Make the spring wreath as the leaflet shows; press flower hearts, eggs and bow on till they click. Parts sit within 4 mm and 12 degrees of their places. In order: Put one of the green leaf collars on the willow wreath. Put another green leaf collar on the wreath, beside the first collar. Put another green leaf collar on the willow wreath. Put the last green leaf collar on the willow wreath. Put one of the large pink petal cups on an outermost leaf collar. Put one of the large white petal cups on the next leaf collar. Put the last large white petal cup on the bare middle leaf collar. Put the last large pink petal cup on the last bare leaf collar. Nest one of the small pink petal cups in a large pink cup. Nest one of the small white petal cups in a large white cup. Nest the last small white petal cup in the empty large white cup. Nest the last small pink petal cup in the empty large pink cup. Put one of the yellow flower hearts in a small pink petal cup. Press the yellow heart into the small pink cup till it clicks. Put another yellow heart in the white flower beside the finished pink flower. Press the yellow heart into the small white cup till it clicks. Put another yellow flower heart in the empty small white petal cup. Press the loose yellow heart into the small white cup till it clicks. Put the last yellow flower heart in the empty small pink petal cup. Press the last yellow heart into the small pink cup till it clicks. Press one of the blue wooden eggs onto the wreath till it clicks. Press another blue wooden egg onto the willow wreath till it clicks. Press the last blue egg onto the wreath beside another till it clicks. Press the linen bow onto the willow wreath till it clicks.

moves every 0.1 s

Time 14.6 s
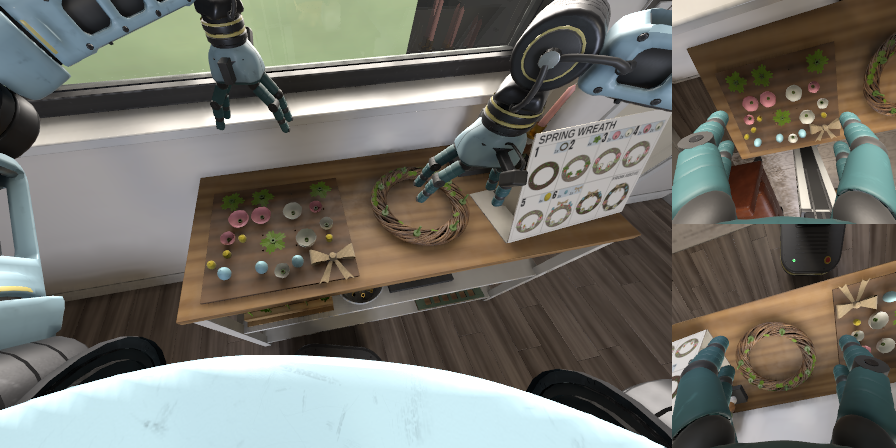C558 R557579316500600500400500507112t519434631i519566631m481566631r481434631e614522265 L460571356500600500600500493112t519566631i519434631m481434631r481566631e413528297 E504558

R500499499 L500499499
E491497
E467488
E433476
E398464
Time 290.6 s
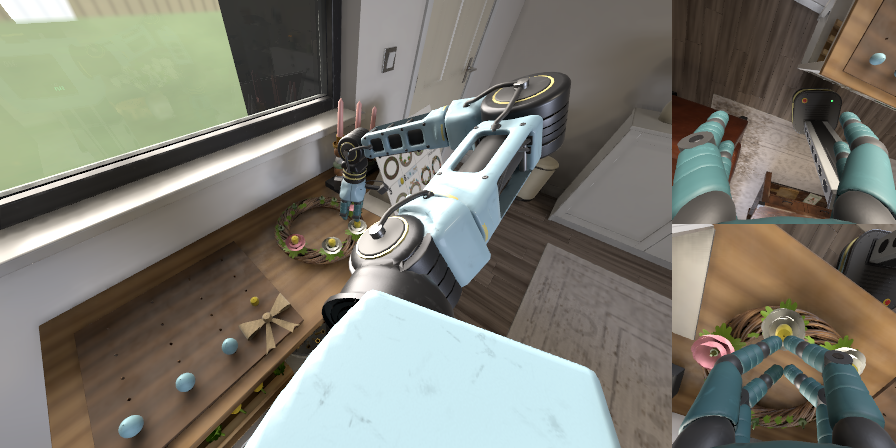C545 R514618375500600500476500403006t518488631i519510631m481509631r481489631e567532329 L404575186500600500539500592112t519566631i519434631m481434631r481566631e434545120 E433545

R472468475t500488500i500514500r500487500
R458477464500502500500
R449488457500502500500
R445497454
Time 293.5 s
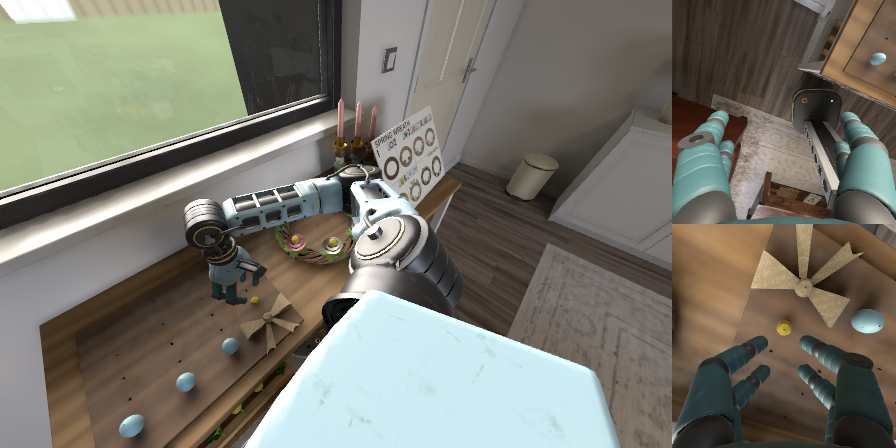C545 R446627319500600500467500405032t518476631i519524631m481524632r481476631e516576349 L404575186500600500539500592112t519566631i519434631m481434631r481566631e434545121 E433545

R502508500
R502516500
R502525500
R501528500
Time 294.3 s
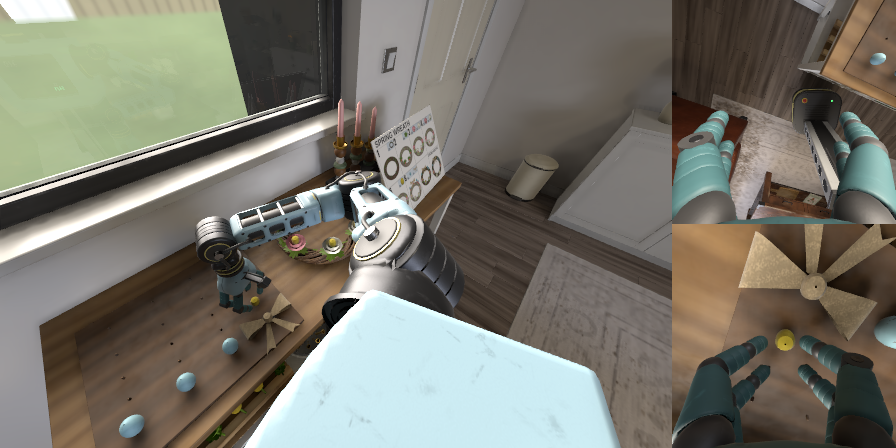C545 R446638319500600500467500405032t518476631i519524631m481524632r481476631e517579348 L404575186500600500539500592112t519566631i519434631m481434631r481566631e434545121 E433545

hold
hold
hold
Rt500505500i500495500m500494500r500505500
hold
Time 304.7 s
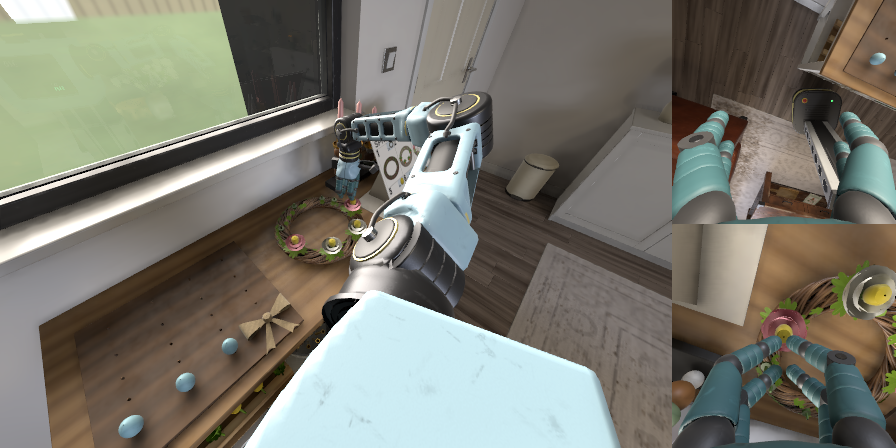C545 R512620402500600500467500405002t518491631i519509631m481509631r481491631e554541343 L404575186500600500539500592112t519566631i519434631m481434631r481566631e434545120 E433545

Rt500505500i500495500m500495500r500505500
R501501499t500503499i500495498m500494498r500505498
R501503499t500513493i500480489m500480489r500520489
R501504499t500508496i500487494m500487494r500513494
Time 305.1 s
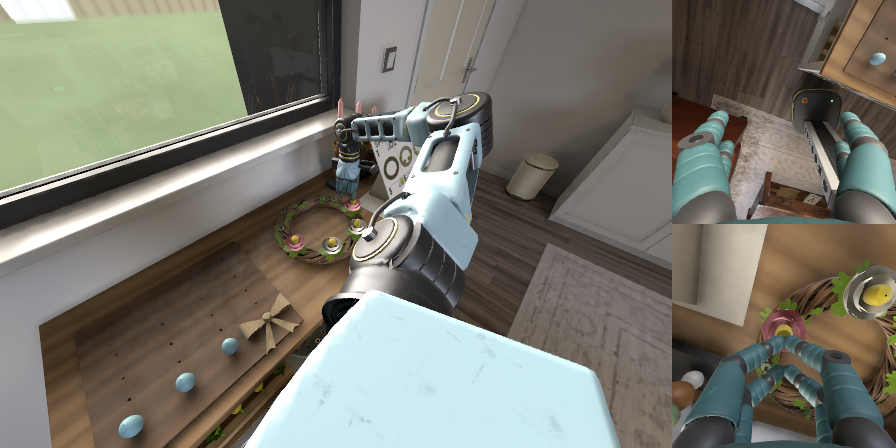C545 R512620402500600500467500405000t518495631i519506631m481506631r481494631e554541343 L404575186500600500539500592112t519566631i519434631m481434631r481566631e434545120 E433545

R501503499t500503499i500495498m500494498r500505498
Rt500502499m500495498
Rt500505498i500491496m500491496r500509496
hold
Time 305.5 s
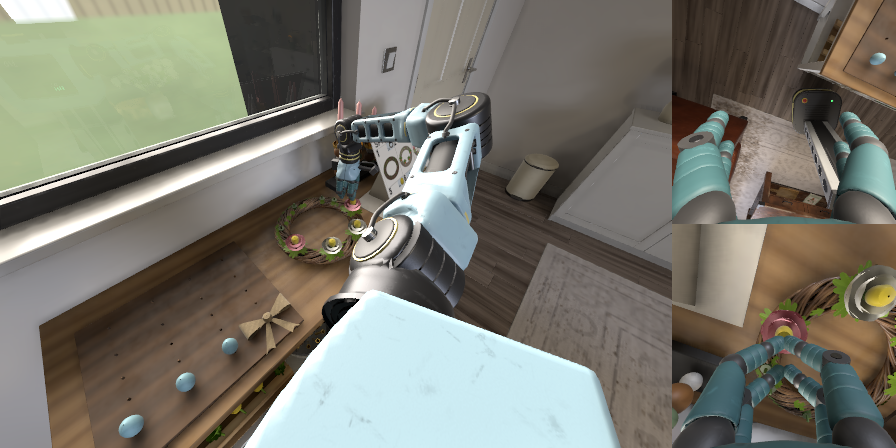C545 R512621402500600500467500405000t518495630i519506631m481506631r481494631e554541343 L404575186500600500539500592112t519566631i519434631m481434631r481566631e434545121 E433545

hold
R500503499
R500505499
R500508499
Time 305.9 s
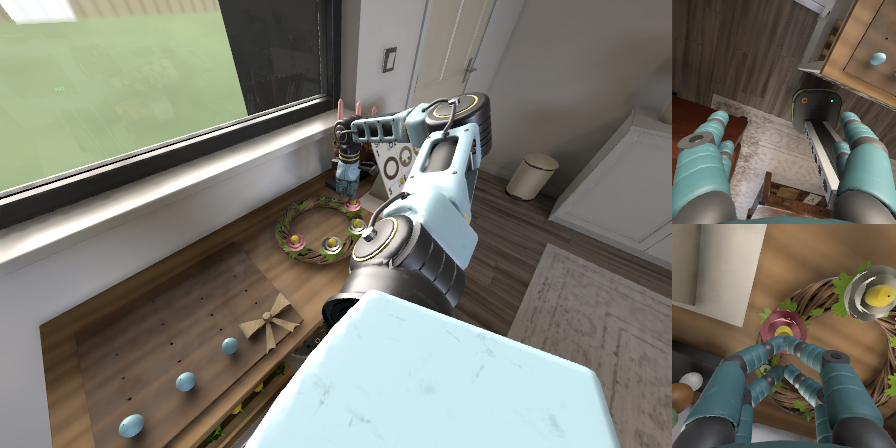C545 R512621402500600500467500406000t518495630i519505630m481506631r481494631e553541343 L404575186500600500539500592112t519566631i519434631m481434631r481566631e434545121 E433545

R501509499
hold
hold
R501506499
R501504500
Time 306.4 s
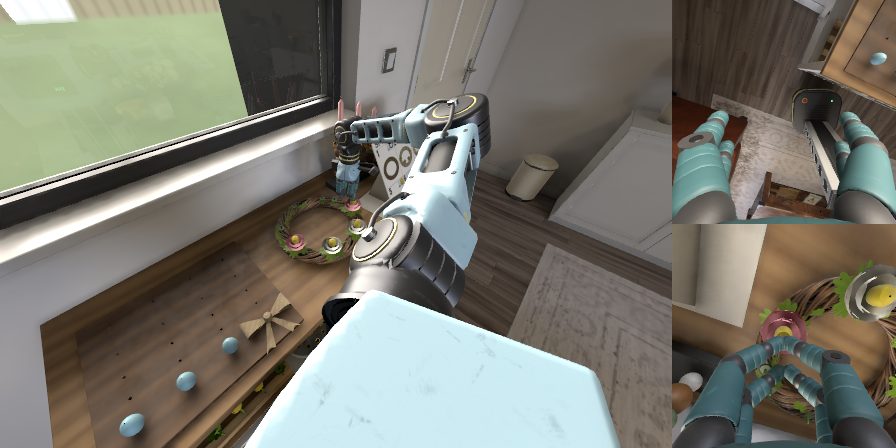C545 R512621403501600500467501405000t518495630i519505630m481506631r481494631e553542344 L404575187500600500539500592112t519566631i519434631m481434631r481566631e434545121 E433545

R501502500i500493497
R501500499
R501499499
hold
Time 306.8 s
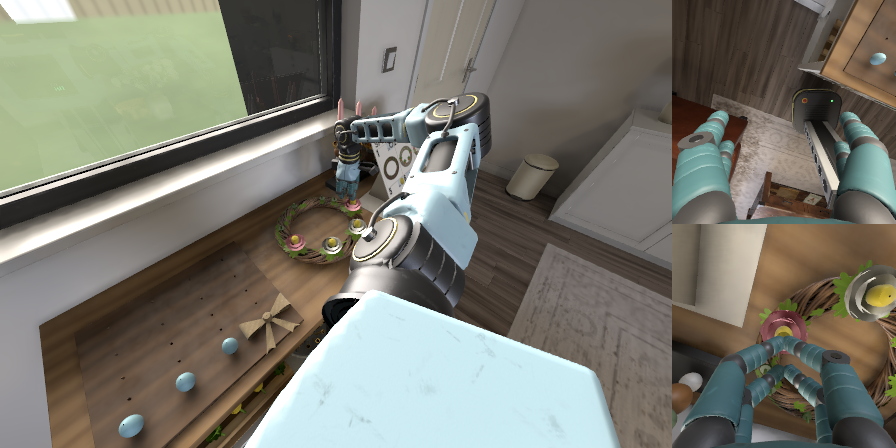C545 R512621402501600500467500405000t518495630i519505630m481506631r481494631e553541343 L404575186500600500539500592112t519566631i519434631m481434631r481566631e434545121 E433545

hold
hold
R500497499t500502499i500496498m500494497r500506497
R500494499t500491501i500508501m500506500r500493500
R500484498t500478501i500522501m500520500r500480500e504499498
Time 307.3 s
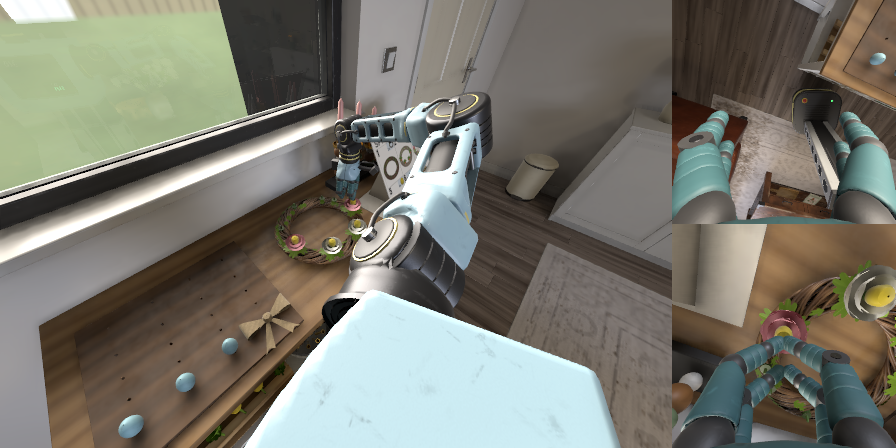C545 R512621402500600500467500405000t518493631i519506630m481507631r481493631e554541343 L404575186500600500539500592112t519566631i519434631m481434631r481566631e434545120 E433545

R498474495t500475501i500525501m500524500r500476500
R488468481t500482500i500520500
R476468466500499500500
R465476451
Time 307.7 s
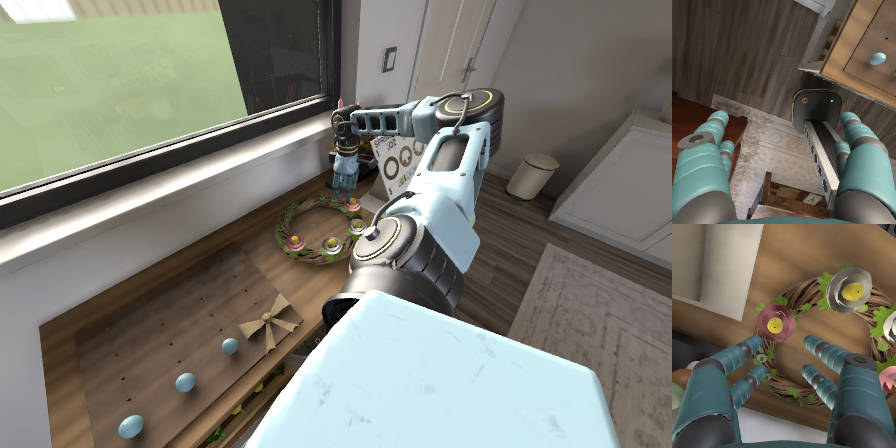C545 R509613398500600500467500405044t518469631i519529631m481529631r481471631e556538340 L404575186500600500539500592112t519566631i519434631m481434631r481566631e433545120 E433545

R459486442
R456494438m500501500
R455499437499499500500
R455501437e494507506
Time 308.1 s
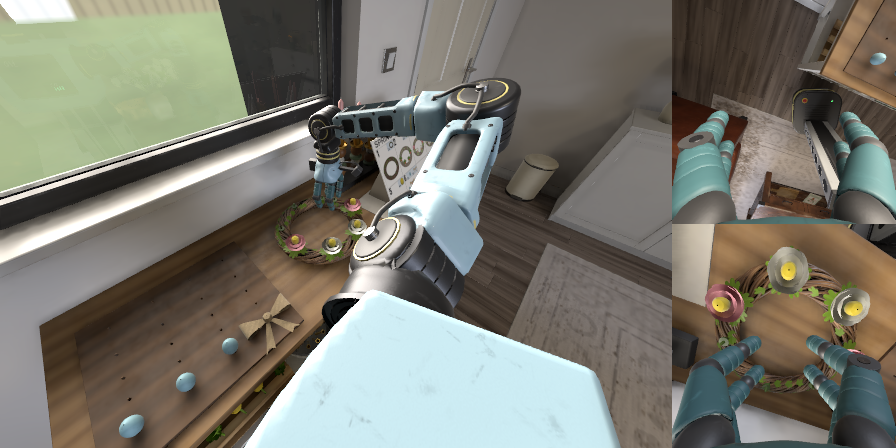C545 R496609380501600501468501405046t518469631i519531631m481531631r481469631e557535339 L404575186500600500539500592112t519566631i519434631m481434631r481566631e434545121 E433545

R455502436499498501500
R454502436
R454502436
R454502436499499501500
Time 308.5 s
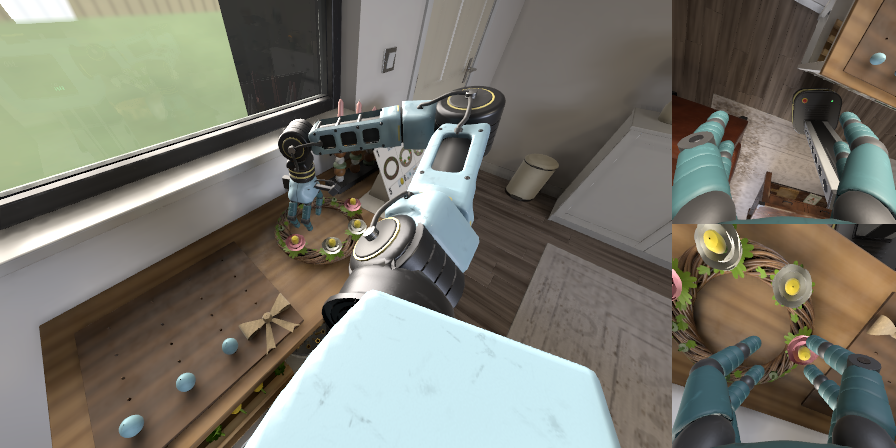C545 R481610361501600501470501405046t518469631i519531631m481531631r481469631e554539343 L404575186500600500539500592112t519566631i519434631m481434631r481566631e434545121 E433545

R454502437
R455502437499499501500
R455502437
R455502437499499500500
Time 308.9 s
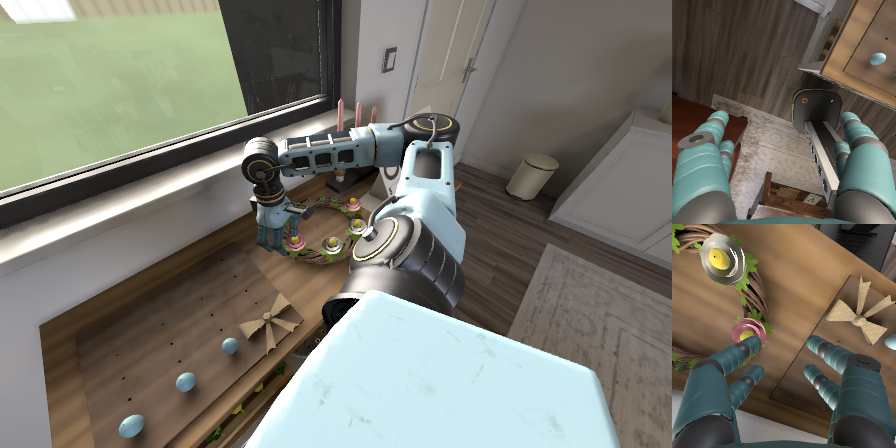C545 R467611341500600501471501404046t518469631i519531631m481531631r481469631e542552349 L404575186500600500539500592112t519566631i519434631m481434631r481566631e434545121 E433545

R455502437
R455502437500498501500e430554500
R455504437e427546492
R455506437e427534487
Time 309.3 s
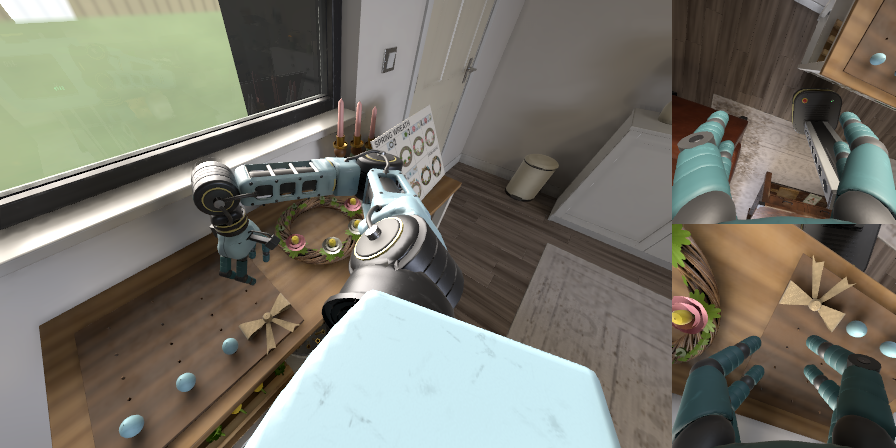C545 R452611321500600500472500404046t518469631i519531631m481531631r481469631e521571350 L404575186500600500539500592112t519566631i519434631m481434631r481566631e434545120 E433545

R456509437e428523483
R456511437499499500500e430511480
R456512438e433508475
R457514439499498501500
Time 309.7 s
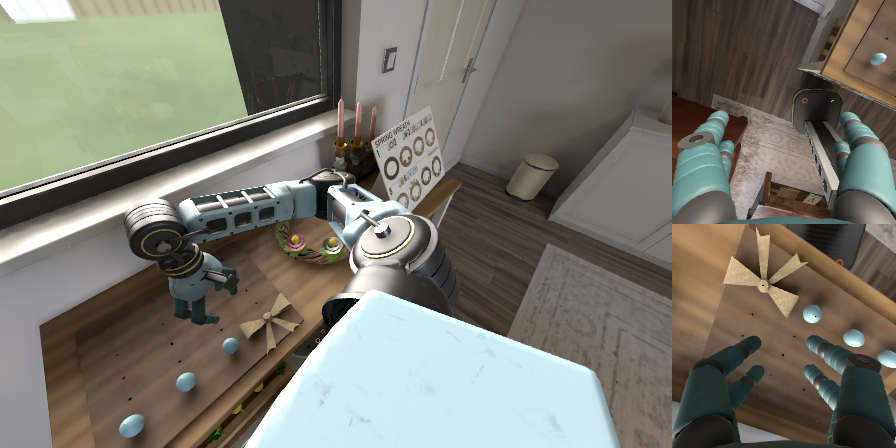C545 R438615302501600500473500404046t518469631i519531631m481531631r481469631e498577345 L405575186500600500539500592112t519566631i519434631m481434631r481566631e434545121 E433545

R457515439
R457516439
R457516439500499501500
R457517439500499501500
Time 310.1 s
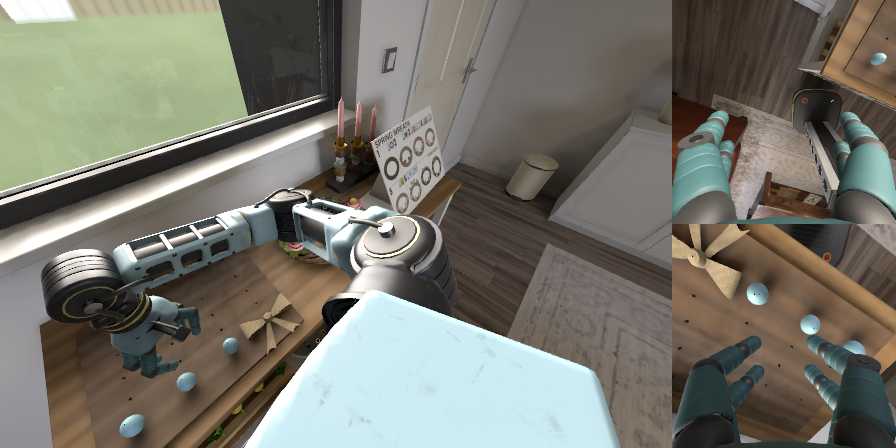C545 R424620283501600500474500403046t518469631i519531631m481531631r481469631e480580332 L405575186500600500539500592112t519566631i519434631m481434631r481566631e434545121 E433545

R457517441
R461515445
R465513452499499502500
R473510463
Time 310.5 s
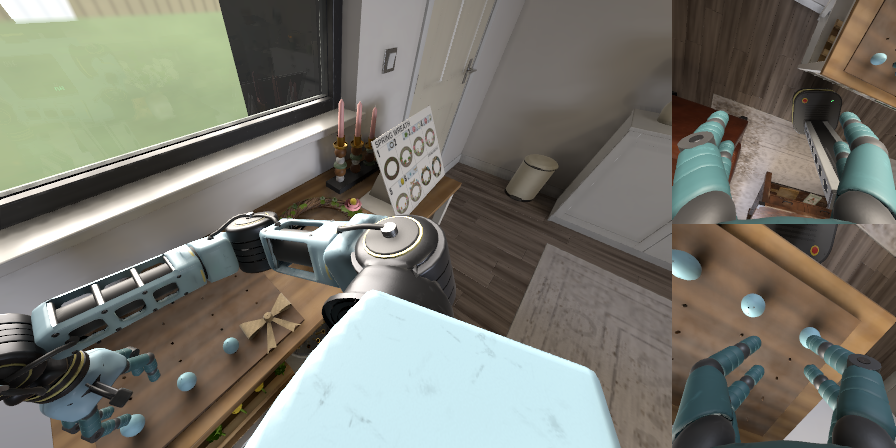C545 R411625265502600501475501403046t518469631i519531631m481531631r481469631e466581315 L405575186500600500539500592112t519566631i519434631m481434631r481566631e434545121 E433545

R481508474
R490505485
hold
hold
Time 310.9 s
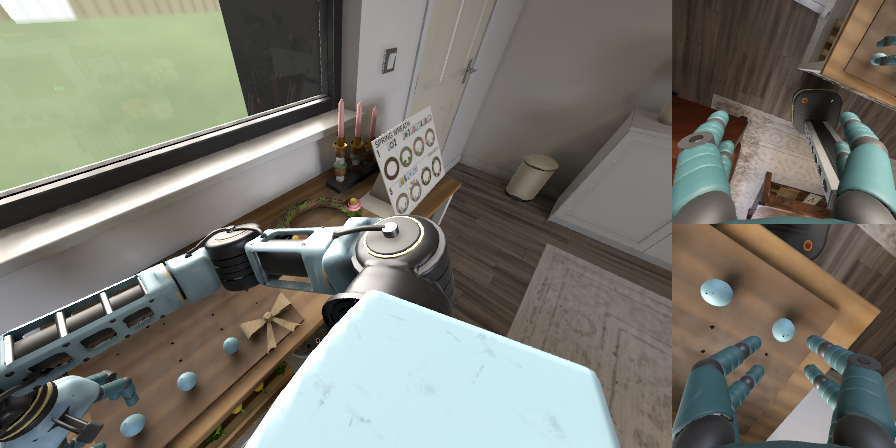C545 R406627258501600500476501403046t518469631i519531631m481531631r481469631e463580308 L405575187500600500539500592112t519566631i519434631m481434631r481566631e434545121 E433545

hold
hold
hold
hold
R502500502
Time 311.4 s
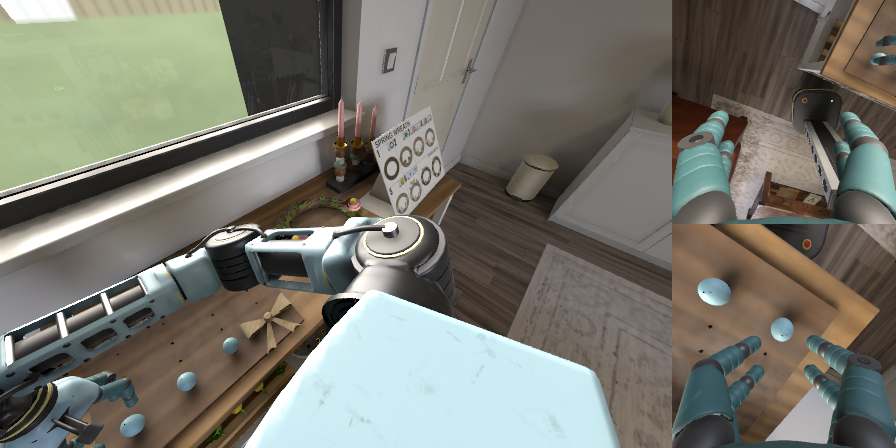C545 R406627258500600500476500403046t518469631i519531631m481531631r481469631e463580308 L405575186500600500539500592112t519566631i519434631m481434631r481566631e434545121 E433545

hold
hold
hold
hold
R501507501
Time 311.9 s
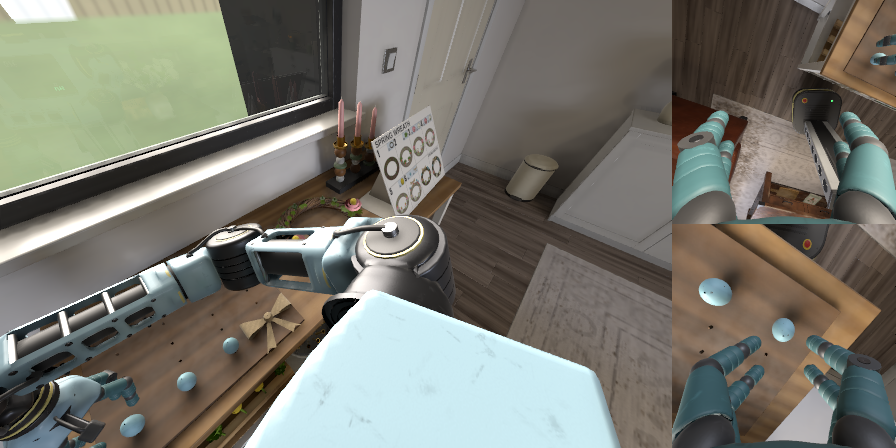C545 R406627258500600500476500403046t518469631i519531631m481531631r481469631e463580309 L405575186500600500539500592112t519566631i519434631m481434631r481566631e434545121 E433545

R501515501
R501522501
R502524501
R502521501
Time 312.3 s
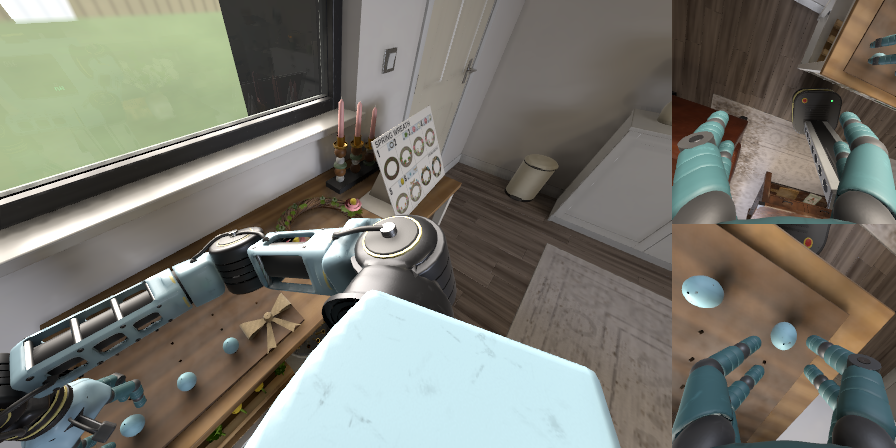C545 R406634258500600500476500403046t518469631i519531631m481531631r481469631e464582308 L405575186500600500539500592112t519566631i519434631m481434631r481566631e434545121 E433545

R501516501
R501510501
hold
hold
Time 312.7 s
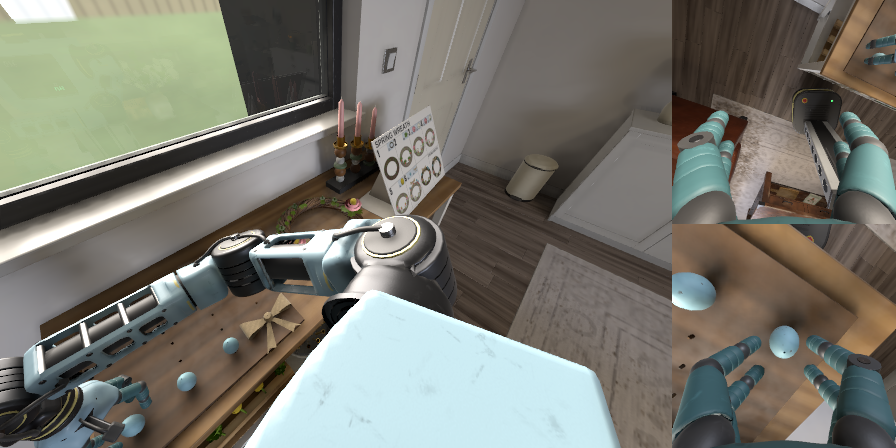C545 R406637259500600500476500403046t518469631i519531631m481531631r481469631e464584308 L405575186500600500539500592112t519566631i519434631m481434631r481566631e434545121 E433545

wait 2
Rt500505500i500495500m500495500r500505500
hold
Rt500505500i500495500m500495500r500505500
Rt500506500i500495500m500494500r500505500
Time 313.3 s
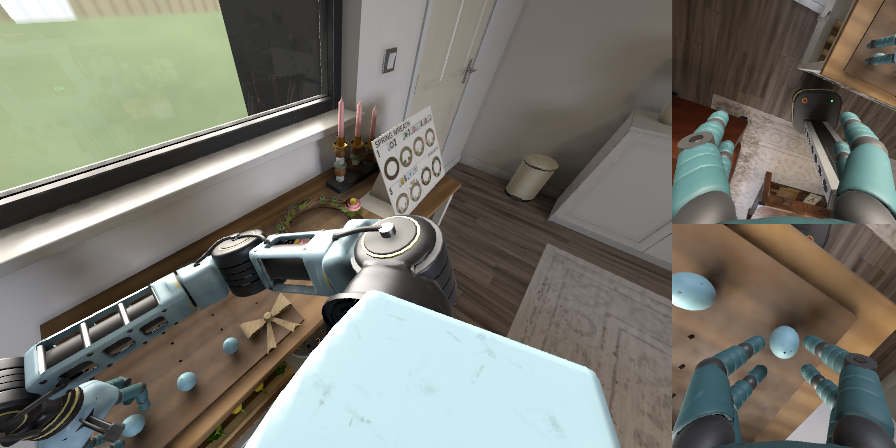C545 R406637259500600500476500403038t518473631i519527631m481527631r481473631e464584308 L405575186500600500539500592112t519566631i519434631m481434631r481566631e434545121 E433545

Rt500506500i500495500m500494500r500505500
Rt500506500i500495500m500494500r500505500
Rt500506500i500495500m500494500r500505500
Rt500501500i500499500m500494500r500505500
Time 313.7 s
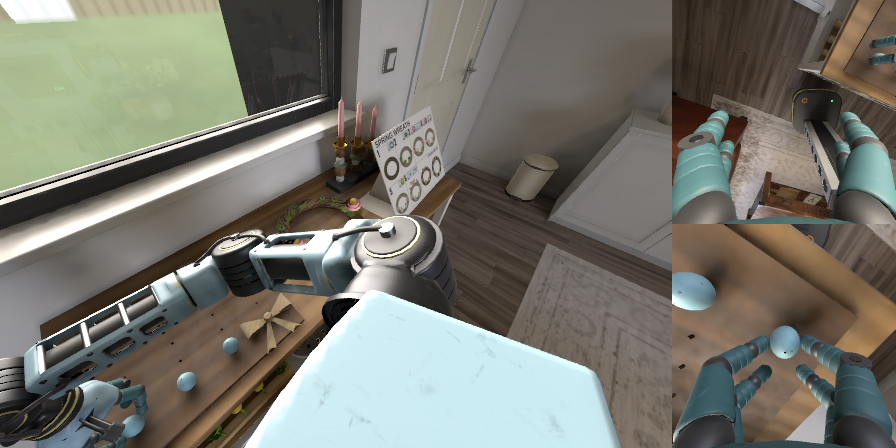C545 R406637259500600500476500403028t518479632i519523631m481520631r481479631e464584308 L405575186500600500539500592112t519566631i519434631m481434631r481566631e434545121 E433545

Rm500494500r500505500
Rm500494500r500505500
Rm500494500r500505500
Rm500494500r500505500
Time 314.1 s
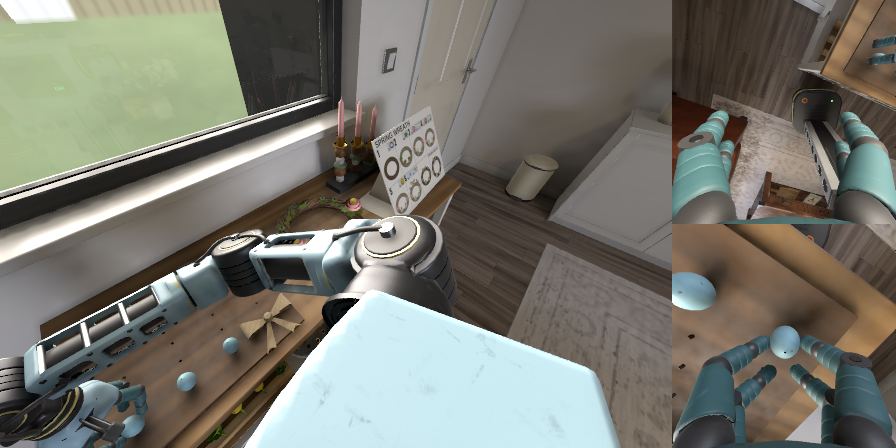C545 R406637259500600500476500403029t518479632i519524631m481513631r481484631e464584308 L405575186500600500539500592112t519566631i519434631m481434631r481566631e434545121 E433545

Rm500494500r500505500
Rm500494500r500505500
Rm500494500r500505500
Rr500505500
